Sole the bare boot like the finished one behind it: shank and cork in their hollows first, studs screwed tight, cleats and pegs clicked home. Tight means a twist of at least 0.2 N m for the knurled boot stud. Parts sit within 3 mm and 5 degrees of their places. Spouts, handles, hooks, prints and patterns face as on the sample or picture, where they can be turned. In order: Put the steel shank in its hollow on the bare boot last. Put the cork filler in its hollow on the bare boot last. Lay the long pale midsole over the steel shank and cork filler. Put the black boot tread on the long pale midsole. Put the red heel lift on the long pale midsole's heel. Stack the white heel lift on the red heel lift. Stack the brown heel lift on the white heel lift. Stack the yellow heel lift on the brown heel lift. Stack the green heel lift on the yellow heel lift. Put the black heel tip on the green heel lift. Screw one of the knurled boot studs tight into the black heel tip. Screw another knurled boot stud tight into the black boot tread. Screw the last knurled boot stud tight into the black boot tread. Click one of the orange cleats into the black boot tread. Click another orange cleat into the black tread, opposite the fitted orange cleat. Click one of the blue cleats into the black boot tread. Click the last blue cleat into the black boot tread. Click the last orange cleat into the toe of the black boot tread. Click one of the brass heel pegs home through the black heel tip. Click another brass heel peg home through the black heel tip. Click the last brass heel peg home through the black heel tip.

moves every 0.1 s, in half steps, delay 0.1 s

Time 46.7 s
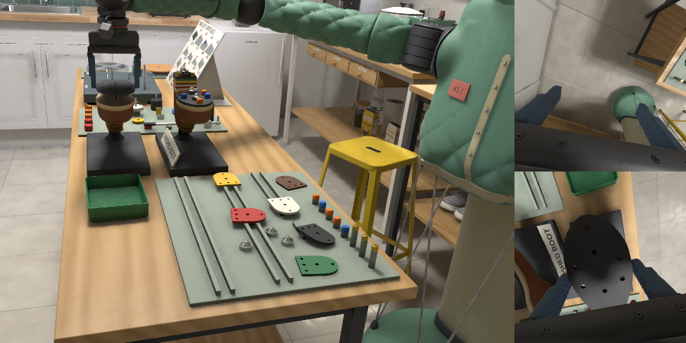C522 R417573550500600499404500471089e497527650 L600537366500600500456500590110e727495376

hold
hold
R500498503500498500500
hold
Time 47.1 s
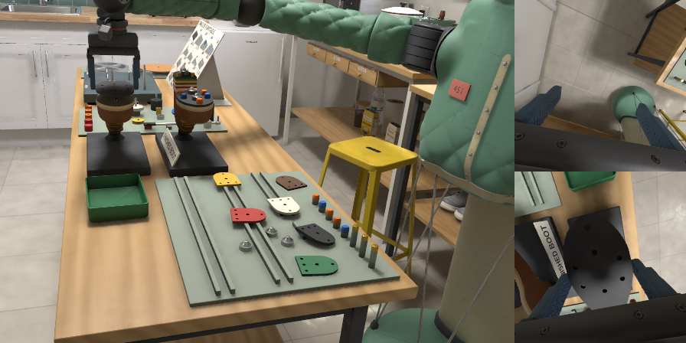C522 R417574551500600500404499471089e497527650 L601537366500600500456500590110e727495376

hold
R503504503
R503510503
R500514503e495502487
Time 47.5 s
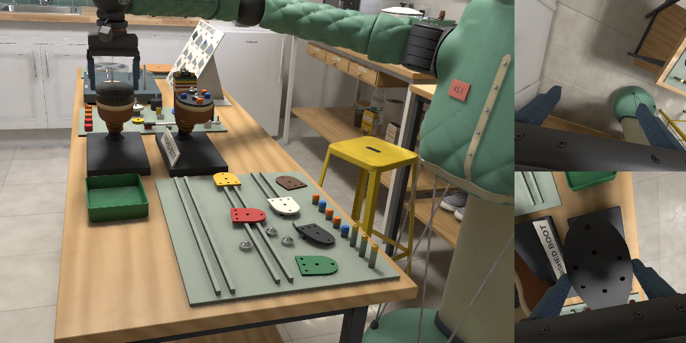C522 R417575551500600500404500470089e497527650 L601537366500600500456500590110e727495376

R500514503
R501512501
R503512503500500500510
hold
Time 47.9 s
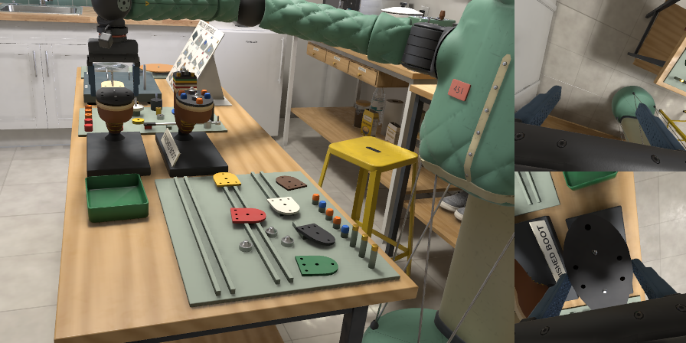C522 R417578551500600500404500470089e497528650 L601537366500600500456500590110e727495376

R500500503
hold
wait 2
R503484503
R504468501500504500469
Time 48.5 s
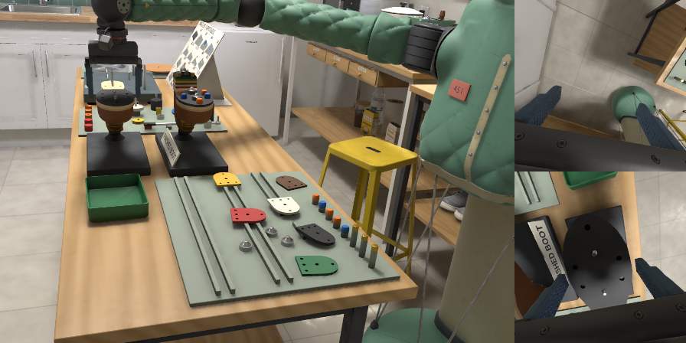C522 R417579551500600500404500470099e497528650 L601537366500600500456500590110e727495376

R510442495500516500500
R524428484500530500500
R557442457500542500500
R586470432500550500500e494482475
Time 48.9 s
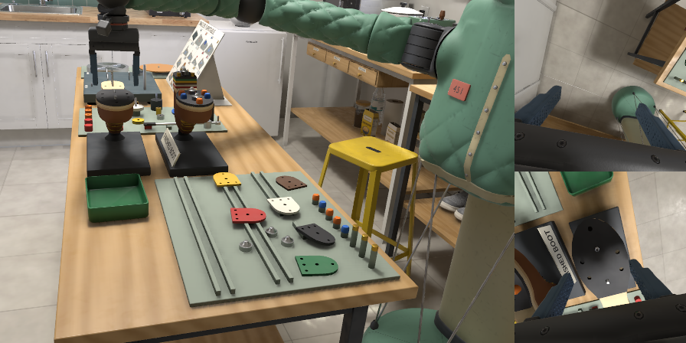C522 R419569550500600500402500481072e497524649 L601537366500600500456500590110e727495376

R601496419500554500500e492488471
R602506417499554499500e489492465
R598520422499554499500
R595532425499556499500
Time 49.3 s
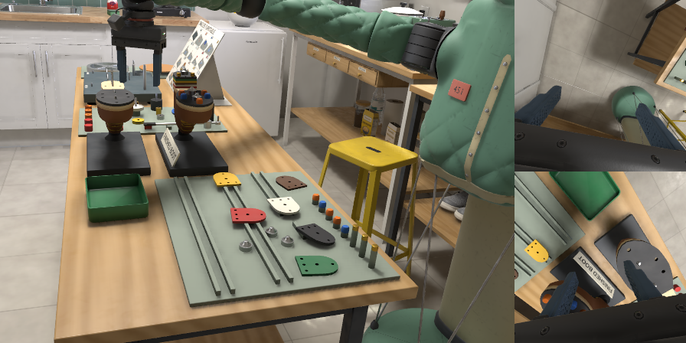C522 R440566531499600500403500523068e496520645 L601537365500600500456500590110e727495376

R595550425499556499500
R591558429499554499500
R590564431500554500500e483512445
R586566432500554500500e482514440
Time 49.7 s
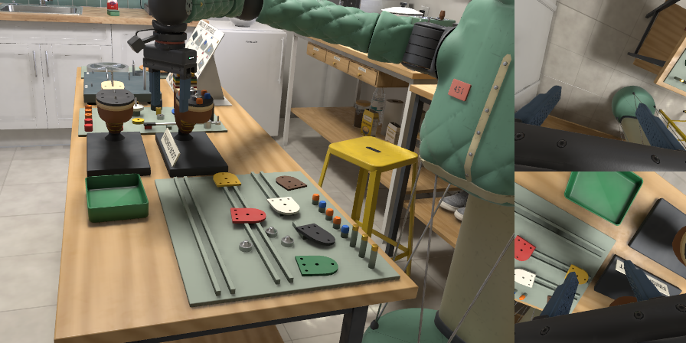C522 R457576517500600500417500555068e494522639 L601537366500600500456500590110e727495376

R586566432499554499500e482518437
R586566432499554499500e482524431
R588566432499554499500e483520427
R587568433500552500500e485524423
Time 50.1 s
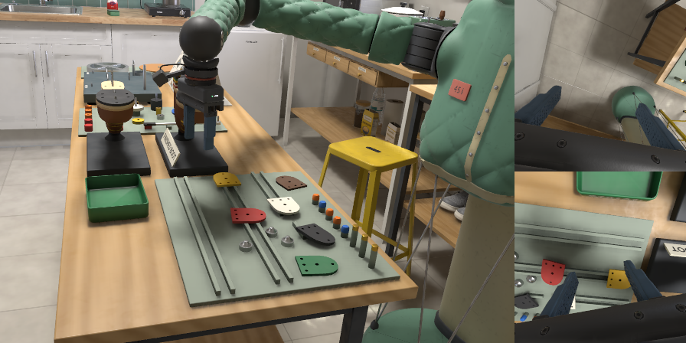C522 R475590502500600500444500583068e491525628 L601537365500600500456500590110e727495376

R581562436499548501500
R576558439500544500500
R562546451499534499500
R550536462499524499500
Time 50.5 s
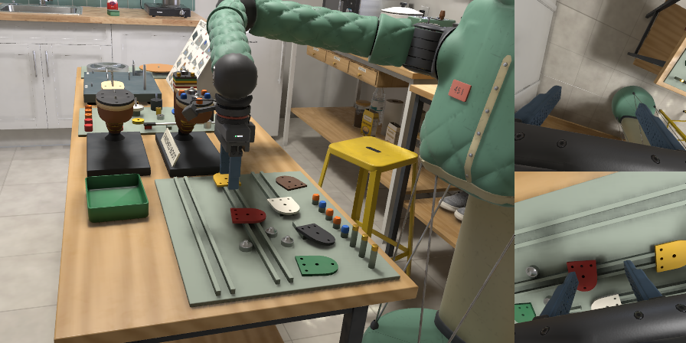C522 R494605486500600501480499598068e488530610 L601537365500600500456500590110e727495376

R533524476499514501500
R521514487
R511504494
R503498500499500499500
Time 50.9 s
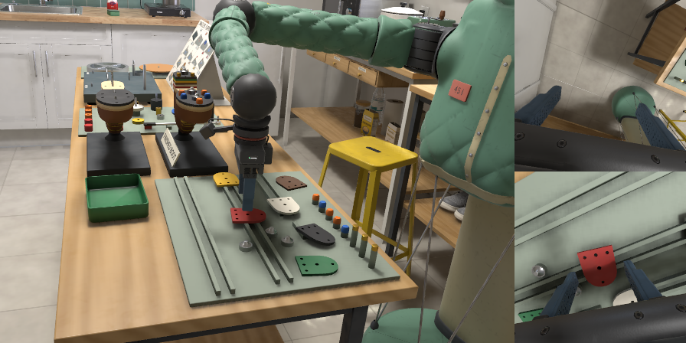C522 R500610482499600500488500599068e488532606 L601537366500600500456500590110e726494376

R500496503
hold
R501500501
R501508501
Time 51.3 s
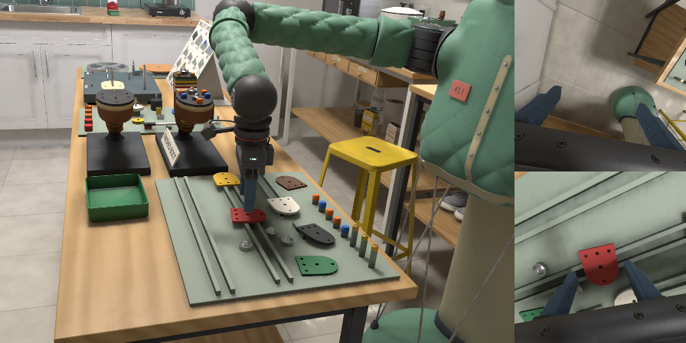C522 R500611481500600500488500599068e488533605 L601537366500600500456500590110e727494376

R500518503
R500524503
R500524503
R500522503e499508483
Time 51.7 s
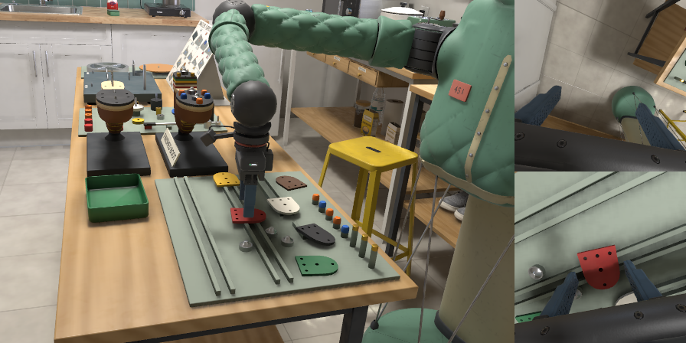C522 R500615481500600500488500599068e487535605 L601537365500600500456500590110e727494376

R500516503e500506486
R501506501500500500500e500510486
hold
hold
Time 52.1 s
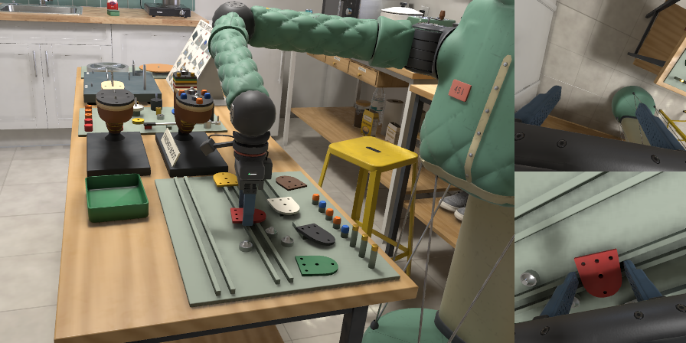C522 R500618481500600500488500599068e487536604 L601537366500600500456500590110e727495376

R500496503500500500482
hold
hold
hold
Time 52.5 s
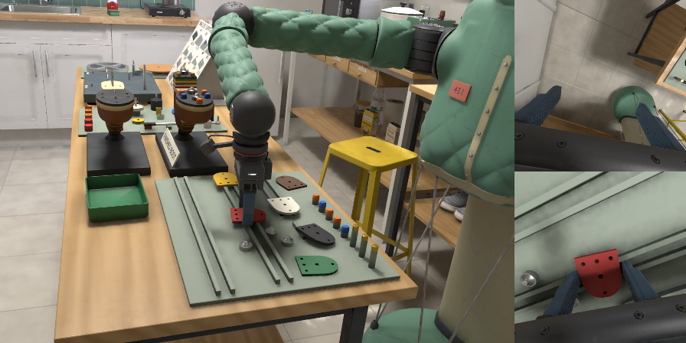C522 R500618481500600500488500599057e487536604 L601537366500600500456500590110e727495376

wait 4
R500484503
R500470503
R496456507500498500500
R488450516500492500500
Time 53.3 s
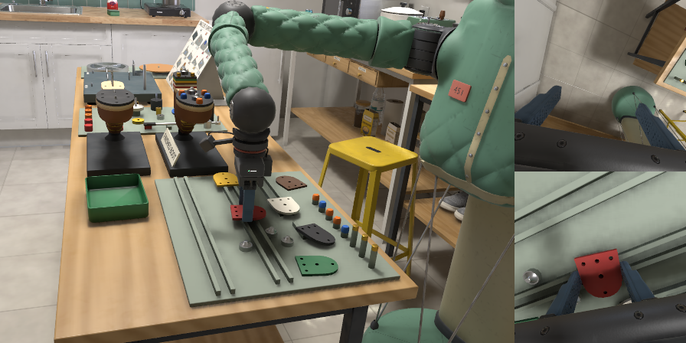C522 R500615481500600500488500599057e487534605 L601537366500600500456500590110e727495376

R471442536500482500500
R454436555500470500500
R439430571500462500500e508474568
R433426577500460500500e511474570
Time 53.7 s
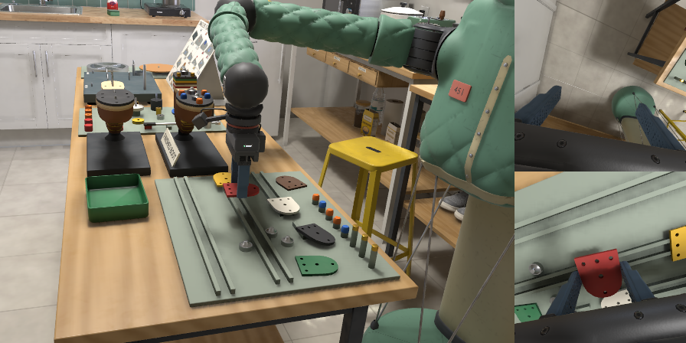C522 R493603489500600500473500596057e489528617 L601537366500600500456500590110e727494376

R429420579500458500500e514472570
R432426579500458500500
R430422577500458500500
R430422580501456501500
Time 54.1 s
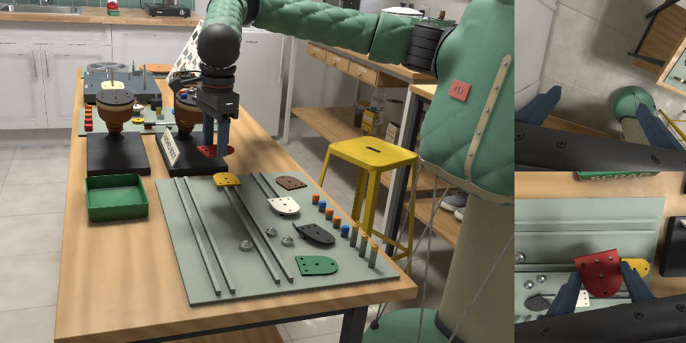C522 R480589503500600500448500586057e492524630 L601537366500600500456500590110e727495376

R430424580501458501500
R430428580500458500500
R426434584500456500500e517488546
R422442589500456500500e517490543
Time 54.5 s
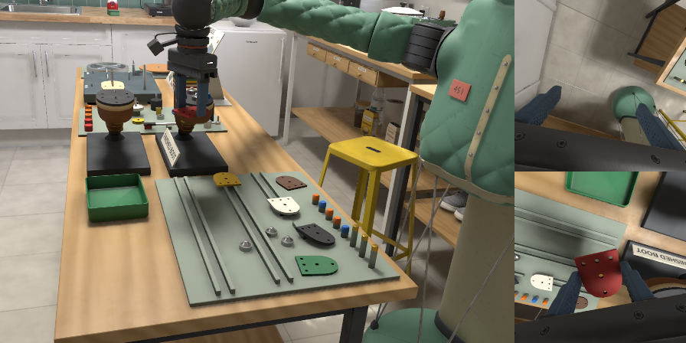C522 R465574520500600500425500566057e496521643 L601537366500600500456500590110e727495376

R421456590501456501500e515496539
R420468592501456501500
R415474596501456501500
R414480595500458500500
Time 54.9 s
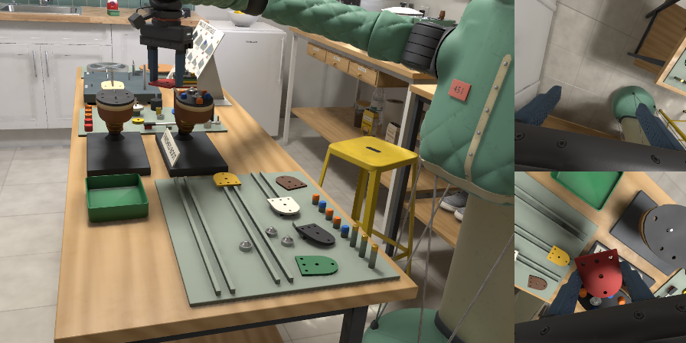C522 R448564539500600500408500538057e500520654 L601537366500600500456500590110e727495376

R414482598500458500500
R415484596499458501500e508504518
R414484598500456503500
R418488593501458501500
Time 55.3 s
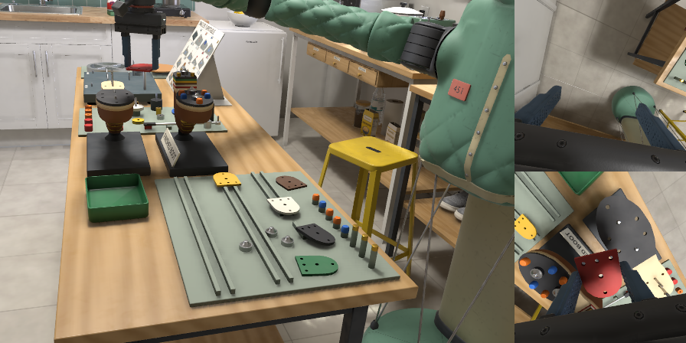C522 R428560561500600499400500505057e504522663 L600537366500600500456500590110e727495376

R421506590501458501500
R429524582501462501500
R446532564501472501500
R459530547499482501500e493508490
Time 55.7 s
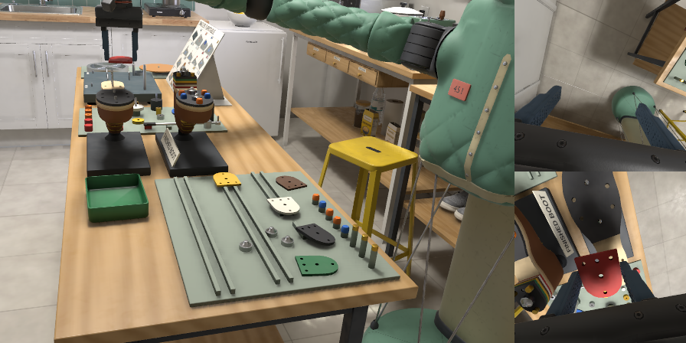C522 R412563579500600500403500476057e504525665 L600537366500600500456500590110e727495376

R474522531499492501500e494508492
R487512520e493508490
R495504509e493506488
Re492500485
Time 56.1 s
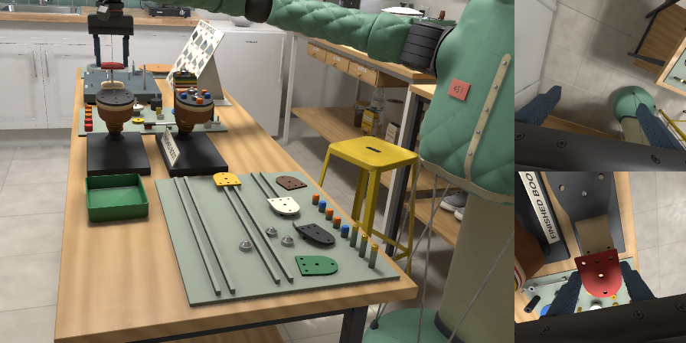C522 R407567585500600500404499471057e505526666 L600537366500600500456500590110e727495376

hold
hold
hold
hold
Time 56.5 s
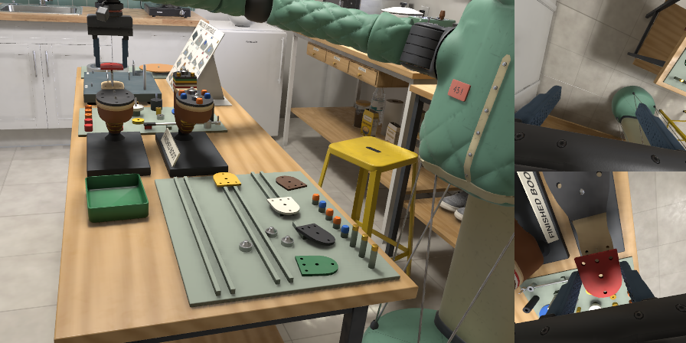C522 R407567585499600500404499471057e505526665 L600537366500600500456500590110e727495376

hold
R503498500
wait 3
R501504501
R501510501
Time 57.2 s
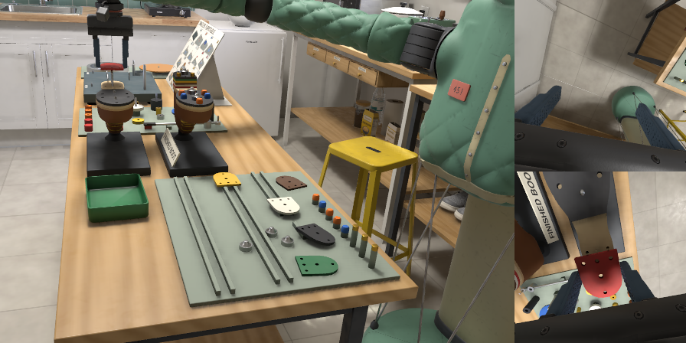C522 R407568585499600500404499471057e505526665 L601537366500600500456500590110e727495376

R501514501
R501514501
R503518503
R503520503
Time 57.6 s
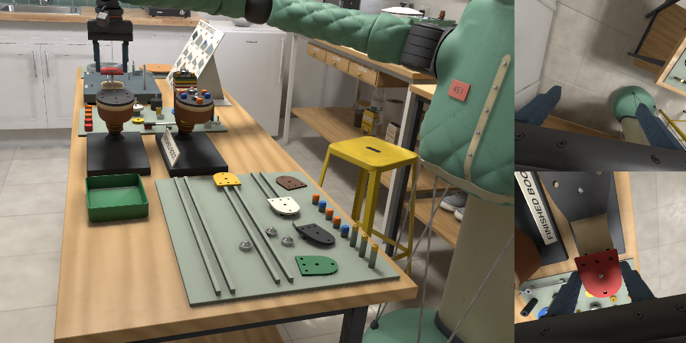C522 R407571584499600500404499471057e505527665 L600537366500600500456500590110e727495376

R501524501
R501526501
R501524501
R501516501500500500510
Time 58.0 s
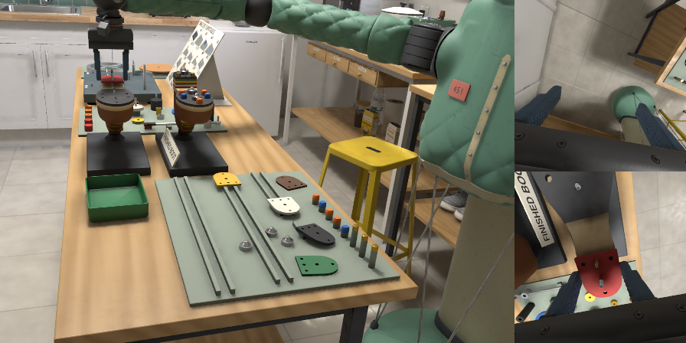C522 R407577584499600500404499471057e505529666 L600537366500600500456500590110e727495376

R501508501
hold
hold
hold
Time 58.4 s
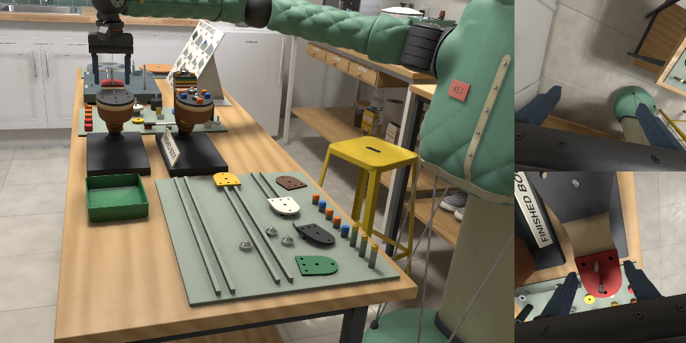C522 R407579584500600500404500471067e505530666 L601537366500600500456500590110e727495376

hold
R501484501
R501470501
R504450501
R507436498
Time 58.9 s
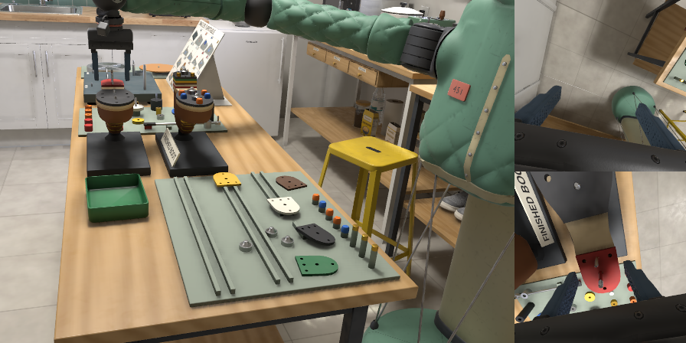C522 R407574585500600500404500471067e505528666 L600537366500600500456500590110e727495376

R519424488500498500500
R537426475
R566448453e501480496
R590474433e503486500
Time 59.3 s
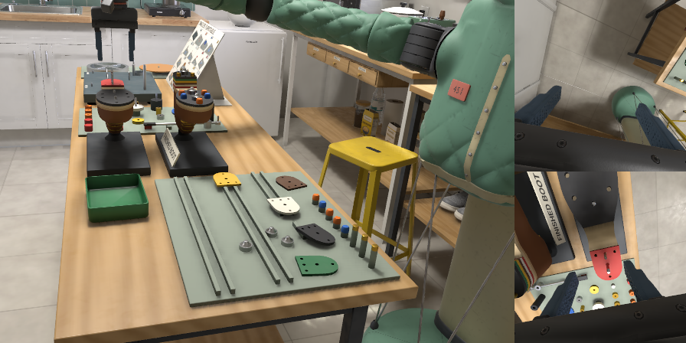C522 R414560579499600500404499470067e505524666 L600537366500600500456500590110e727495376

R602492426e498494496
R602500426500498500500e497500494
R605504423e494500489
R604508424e491500483
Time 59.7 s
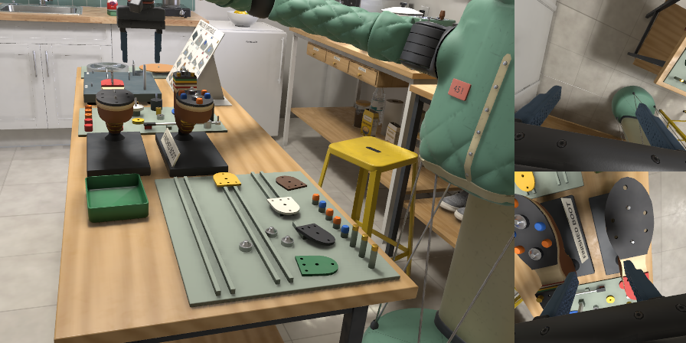C522 R433559565499600500405499469067e506522667 L601537366500600500456500590110e727495376

R605510423e486498474
R602510423e483498468
R604512424499498499500e482498464
R604512424e480498460
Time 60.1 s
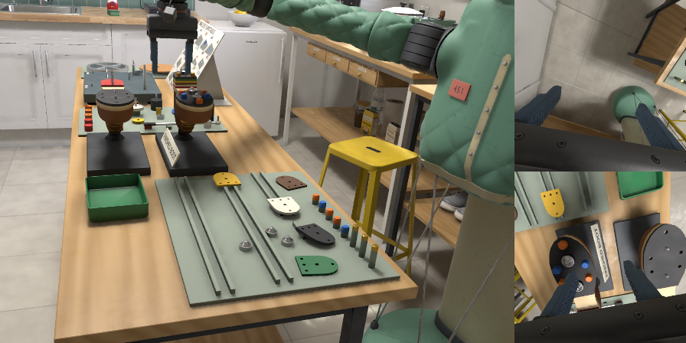C522 R454562548499600500405499469067e505522664 L601537366500600500456500590110e727495376

R604514424e479496455
R602516426e476496444
R601528427500498497500e474502443
R597540429e474504440
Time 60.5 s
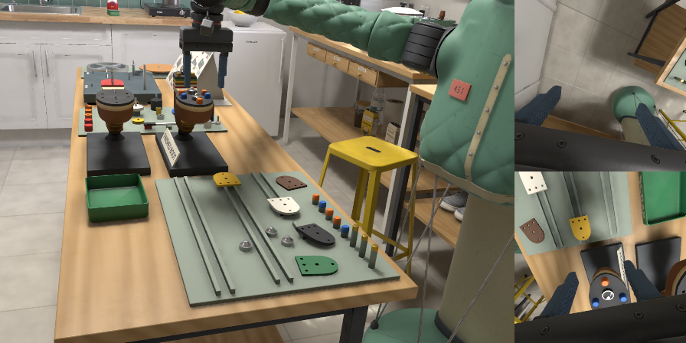C522 R478567530499600500405499468067e500520654 L601537366500600500456500590110e727495376

R588556435
R586568438
R580578444499498499500
R579584445
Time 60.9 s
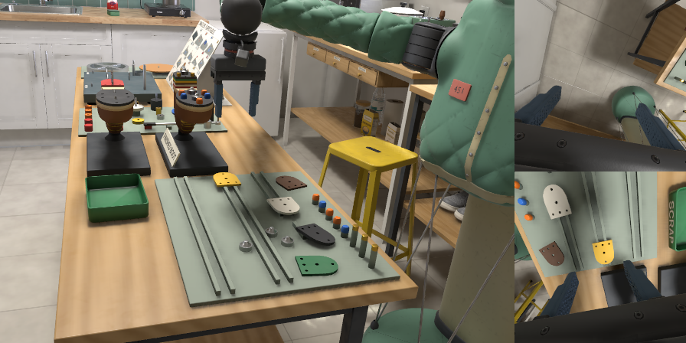C522 R496580516500600500405500467067e495524642 L601537365500600500456500590110e726494376

R575586447e476530426
R575584447500498500500
R572578450
R565574454
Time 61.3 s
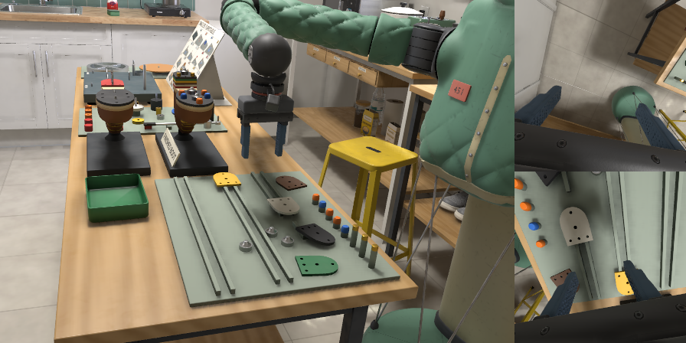C522 R511599504500600501406500466067e490530628 L601537365500600500456500590110e726495376

R554560463
R544548470
R531530482
R518518490
